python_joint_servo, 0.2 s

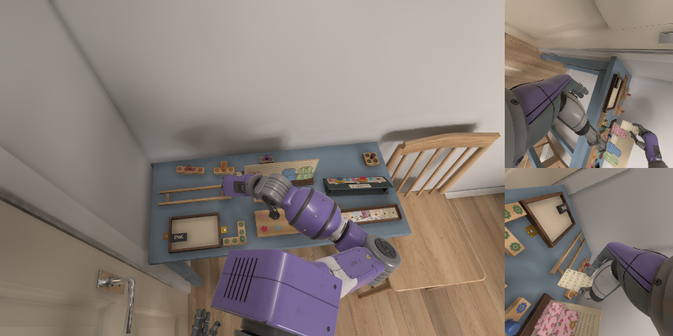R joints -31 26 54 132 52 -48 -49, 261 -504 126, 25 -57 -78, 92 38 1, 17, tips 16 24 124, 15 67 125, 7 45 63, -10 43 56. L joints 12 35 -61 122 11 -18 137, 211 -111 65, 1 -99 14, -58 11 81, 96, tips 15 12 123, 21 -106 124, 4 -106 125, -13 -107 122. Torso joints 465. Base. Camera 89 -126 979, 14 -46 -88, -96 -29 0
right.servo_j([-0.535, 0.455, 0.935, 2.303, 0.905, -0.842, -0.860])
right.gripper.move(0.017)
right.move_thumb(0.016, 0.024, 0.124)
right.move_index(0.015, 0.067, 0.125)
right.move_middle(0.007, 0.045, 0.063)
right.move_ring(-0.010, 0.043, 0.056)
left.servo_j([0.207, 0.616, -1.072, 2.121, 0.196, -0.307, 2.398])
left.gripper.move(0.096)
left.move_thumb(0.015, 0.012, 0.123)
left.move_index(0.021, -0.106, 0.124)
left.move_middle(0.004, -0.106, 0.125)
left.move_ring(-0.013, -0.107, 0.122)
torso.move(0.465)
base.move(0.000, 0.000, 0.000)

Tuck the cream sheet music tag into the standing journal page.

right.servo_j([-0.668, 0.311, 0.969, 2.320, 0.951, -0.628, -1.074])
right.gripper.move(0.002)
right.move_thumb(0.017, 0.039, 0.120)
right.move_index(0.018, 0.052, 0.121)
right.move_middle(0.007, 0.045, 0.064)
left.servo_j([0.206, 0.615, -1.071, 2.122, 0.195, -0.309, 2.398])
